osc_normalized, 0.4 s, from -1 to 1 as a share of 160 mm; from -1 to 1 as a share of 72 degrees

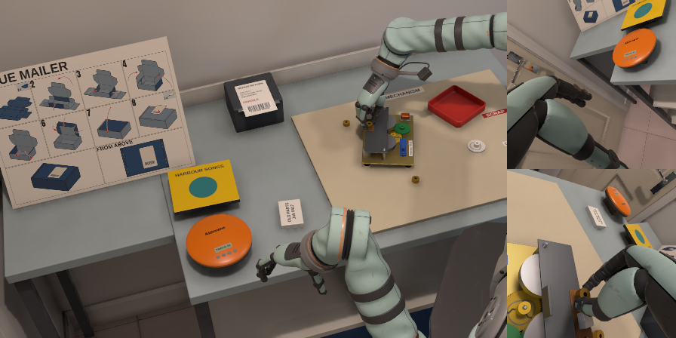R 425 -440 70, 0 1 -100, 49 87 1, 3, tips 12 28 104, 13 51 105, 6 37 53. L 392 102 194, 0 0 -100, -100 0 0, 81, tips 13 10 103, 18 -89 104, 3 -89 105. Base. Camera 83 775 1222, 33 -62 -71, -92 -40 -8

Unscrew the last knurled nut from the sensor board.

[-0.001, -0.001, -0.004, -0.004, 0.001, -0.105, 0.95, -0.005, -0.054, 0.017, -0.012, 0.068, 0.024, 0.000, 0.000, 0.000, 0.000, 0.000, 0.000, 0.000, 0.000, 0.000, -1.00, 0.000, 0.000, 0.000, 0.000, 0.000, 0.000, 0.000, 0.000, 0.000, 0.000, 0.000, 0.000]
